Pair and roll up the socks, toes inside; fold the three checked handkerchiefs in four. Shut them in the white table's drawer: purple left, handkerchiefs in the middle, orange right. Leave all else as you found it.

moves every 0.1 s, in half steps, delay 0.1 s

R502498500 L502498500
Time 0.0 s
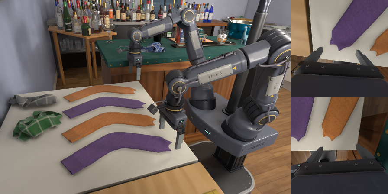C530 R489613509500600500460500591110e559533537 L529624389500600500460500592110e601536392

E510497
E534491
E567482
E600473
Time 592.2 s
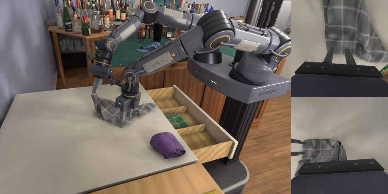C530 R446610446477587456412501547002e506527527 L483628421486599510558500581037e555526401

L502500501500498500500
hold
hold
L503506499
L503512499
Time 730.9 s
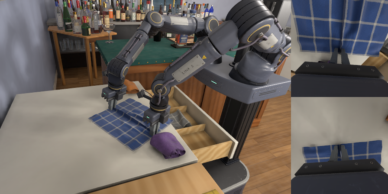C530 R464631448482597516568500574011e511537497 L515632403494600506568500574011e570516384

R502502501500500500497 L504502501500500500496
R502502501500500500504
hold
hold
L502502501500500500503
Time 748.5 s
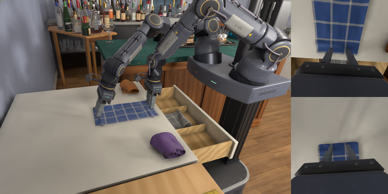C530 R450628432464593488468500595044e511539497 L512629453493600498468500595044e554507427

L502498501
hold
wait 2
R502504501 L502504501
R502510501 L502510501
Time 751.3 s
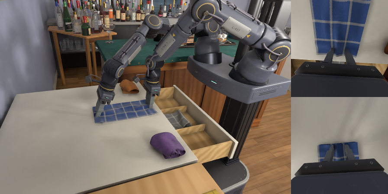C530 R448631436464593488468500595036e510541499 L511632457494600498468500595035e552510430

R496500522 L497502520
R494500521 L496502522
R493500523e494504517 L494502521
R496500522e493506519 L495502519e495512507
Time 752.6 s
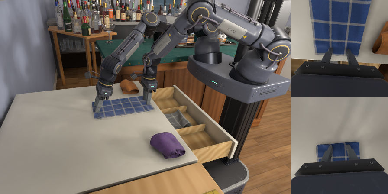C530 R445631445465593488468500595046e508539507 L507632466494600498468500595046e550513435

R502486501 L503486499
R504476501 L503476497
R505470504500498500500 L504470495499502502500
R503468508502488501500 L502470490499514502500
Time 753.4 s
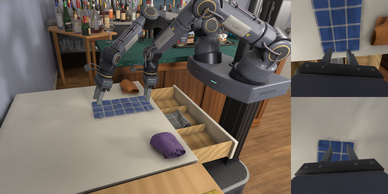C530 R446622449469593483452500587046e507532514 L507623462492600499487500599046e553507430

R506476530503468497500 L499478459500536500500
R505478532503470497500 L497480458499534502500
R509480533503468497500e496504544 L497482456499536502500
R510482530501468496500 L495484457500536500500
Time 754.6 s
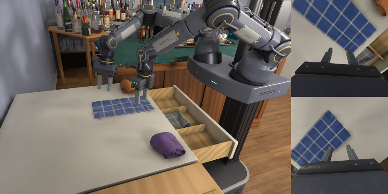C530 R454615465492597476404499528046e506531536 L499616442494600505563501577046e558513405

R528500515506466500500 L478502485500532500500
R528502515507464498500e501512513 L478502485500532500500
R528502515507464498500 L477502487498530499500
R531504514505464498500 L477502487498530499500
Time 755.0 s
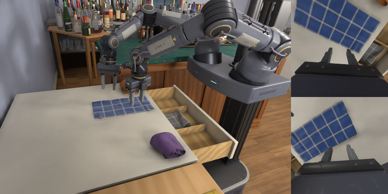C530 R460616468499598479400499502046e506532539 L494617439495600506580500561046e556519403

R531504514504466500500 L478504490500532500500
R532506510504468500500 L476504491500530500500
R536508507506470500500 L474506494498526499500
R537514497504476500500 L473510505498520499500
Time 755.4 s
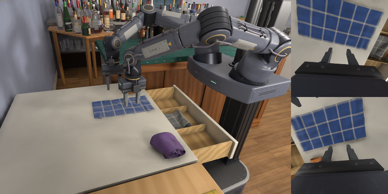C530 R466617470504599483403500477046e506532541 L488618437498600506591500541046e554525405

R536516490502484501500 L474512512497516501500
R530514488502488501500 L478510513497512501500
R523508491502492501500 L486506510
R511502494 L493502506500502500500
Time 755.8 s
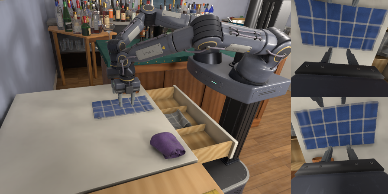C530 R472620468505599485405500468046e506532540 L483621439498600505594500533046e551530410

R505500498
hold
hold
R503514499 L503514499
R503530499 L503530499
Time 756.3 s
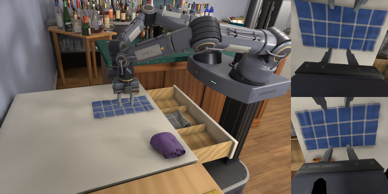C530 R473621468505599485405500468046e506533539 L482621440498600505594500533046e550531410

R503538499 L504540501
R503532499 L503534503
R503518499e497524497 L504520501
Re498516499 L503506499
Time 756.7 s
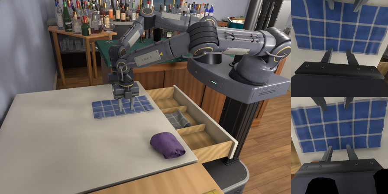C530 R473629468505599485405500467046e505537538 L483629440499600505594500533046e550536411

hold
hold
R503504499 L502502501
R503512499 L502508501
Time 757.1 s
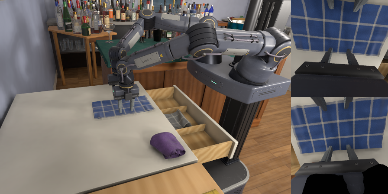C530 R473629468505599485405500468046e505538539 L483629440498600505594500533046e549536411

R503514499 L502512501
R502512501 L503512499
R502506501
hold
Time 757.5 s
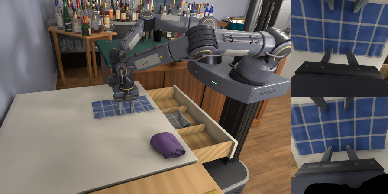C530 R473632468505599485405500468046e505539538 L483632440498600505594500533046e549537412

L503502499
hold
R502502501500500500490 L503502499500500500490
hold
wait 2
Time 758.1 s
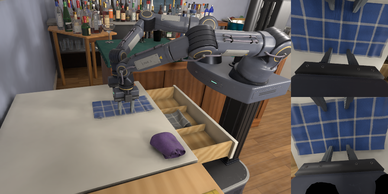C530 R473632468505599485405500467036e505539538 L483632440498600505594500533036e549538412

R503502499500500500490 L503502499500500500490
R503502499500500500490
hold
hold
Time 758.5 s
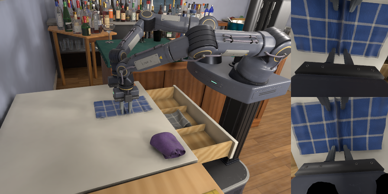C530 R473632468505599485405500468026e505539538 L482632440498600505594500533026e549538412

R502502501500500500490 L504502500500500500490
R502502501500500500490 L504502500500500500490
hold
hold
R502502501500500500492 L503502499500500500492
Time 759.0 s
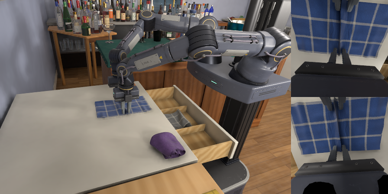C530 R473632468505599485405500467016e505539538 L483632440498600505594500533017e549537412

hold
hold
hold
R503502499500500500495 L504502500500500500495
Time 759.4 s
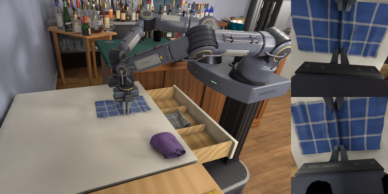C530 R473632468505599485405500467007e505540538 L482632440498600505594500533008e549537412

hold
hold
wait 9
R502494501 L503494499
R502486501 L503486499
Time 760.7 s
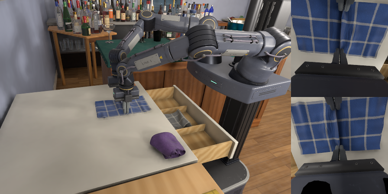C530 R473632468505599485405500467002e505540538 L483631440498600505594500533002e549537412

R503476499 L502476501
R504468500 L504470501
R504466500 L504468501
R503468499500498500500 L503468499
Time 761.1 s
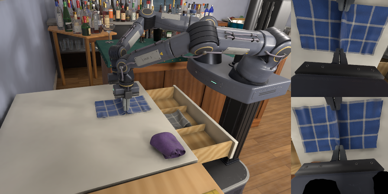C530 R473626468505599485405500467002e505535539 L483626440498600505594500533002e550533411

R501468498 L503468499
R502466501 L503466499
R502460501 L502462501e505488493
R503456499 L502454501
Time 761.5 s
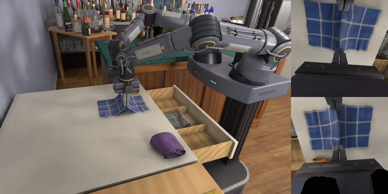C530 R473618468506599485406500467002e506531540 L483618440498600505594500533002e551529410

R503450499e503482503 L504452500
R506450502 L504452500
R504450501 L504450500
R504450500 L504448501
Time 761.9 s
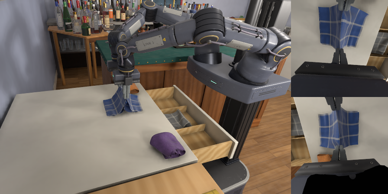C530 R473608468505599485406500467002e507525542 L483608440498600505594500533002e553523409

R504450500 L506450500
R504452501 L504452500
R504462501 L504460501
R504474500 L504472501
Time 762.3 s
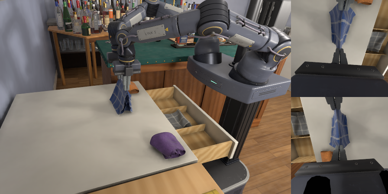C530 R473598468505599485406500467002e509520542 L483598440498600505594500533002e554517409

R503486499
L503496499
hold
hold
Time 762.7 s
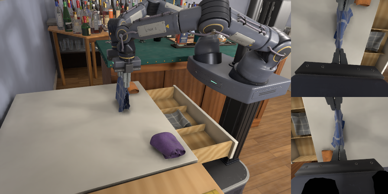C530 R473597468506599485406500467002e509519542 L483597440498600505594500533002e555517409

hold
hold
hold
hold
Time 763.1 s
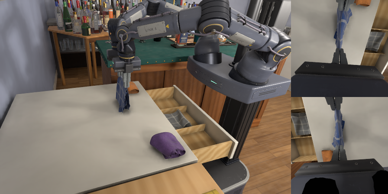C530 R473597468506599485406500467002e509519542 L483597440498600505594500533002e555517409

hold
hold
hold
R503498499500500500528
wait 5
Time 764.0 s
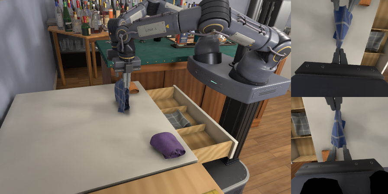C530 R473597468506599485406500467030e509519542 L483597440498600505594500533002e555517409

hold
hold
hold
hold
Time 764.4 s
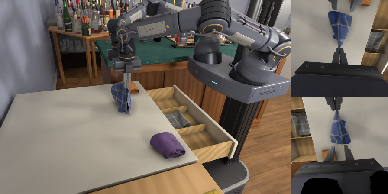C530 R473597468506599485406500467030e509519542 L483597440498600505594500533002e555517409

hold
hold
hold
hold
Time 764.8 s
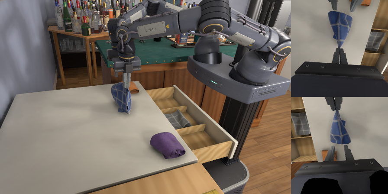C530 R473597468506599485406500467030e509519542 L483597440498600505594500533002e555517409

hold
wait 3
R501492503 L503496499
R500484504502500501503
R498478510 L502492501
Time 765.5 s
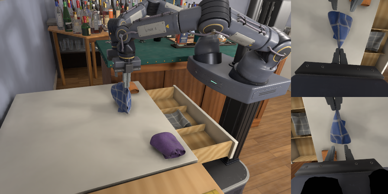C530 R473596468506599485406500466030e509518542 L483597440498600505594500533002e555517409

R496476516499500502504 L502488501
R491480522499502502500e504500519 L502480501500498500500
R487486527500504500500 L504474501502496501500
R477494538501512498500 L501464503504492501500
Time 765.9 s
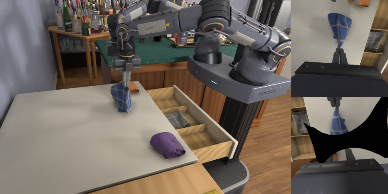C530 R471592472505599485405500467034e510517546 L483594440498600505594500534002e555515409

R465498542500520500500 L496454505504488501500
R458504544500522500503 L493446508504486501500
R455504541500520500500 L492444510504488501500
R455506539500518500500 L491440512502488501500
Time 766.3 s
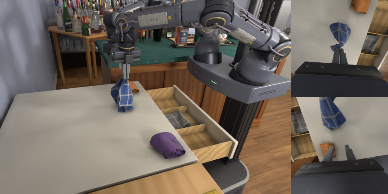C530 R463592482503599485402500481037e511517549 L482584442496600507591500542002e557510411

R457506535499518502500 L489438513504486501500
R459506529499518502500 L488438515504486501500
R463506524500520500500 L489440513503486503500
R465510519500520500500 L487438517503486503500
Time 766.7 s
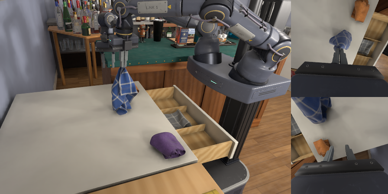C530 R453594489501599484400500494037e510520549 L479571445495599509586500551002e557507415

R468512516502518501500 L485440516503486503500
R471514515502516501500 L485442518503488503500
R473516513499516502500 L486442520505488504500
R475516510499516502500e491526490 L483442521506486502500
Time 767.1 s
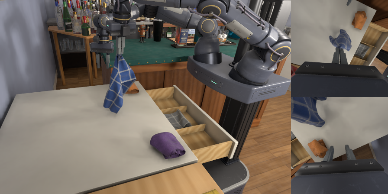C530 R446597492499599485400501508037e509524547 L475558449491599511581500559002e556505422

R477516504500516500500e492528486 L484444520504486501500
R483514500500514500500 L487458517501490503500
R492510499502508501500 L494470511501494503500
R498502499501504503500 L500484504
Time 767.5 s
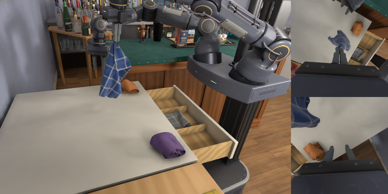C530 R442600494498599484402501518037e507527545 L471549453489599512576500565002e554507430

hold
hold
R503498499500500500500 L503500497500498500500
hold
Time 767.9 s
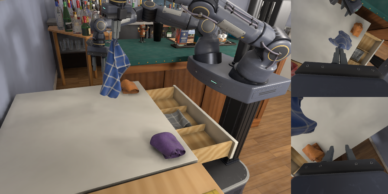C530 R441601494497599485402500519037e507527545 L471547453489599513575500566002e553508434

hold
hold
hold
L509498499
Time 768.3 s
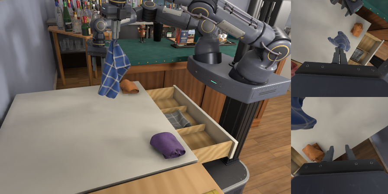C530 R441601494497599485402500519037e507527545 L471547453489599513575500567002e553508434

hold
hold
hold
hold
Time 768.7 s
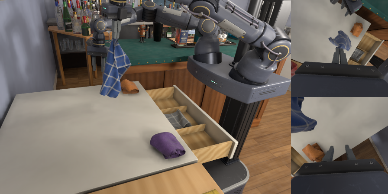C530 R441601494497599485402500519037e507527545 L471547453489599513575500567002e553507433

hold
hold
hold
hold
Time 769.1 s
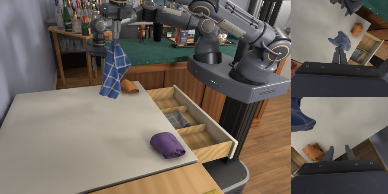C530 R441601494497599485402500519037e507527545 L471547453489599513575500567002e553508433

hold
hold
hold
hold
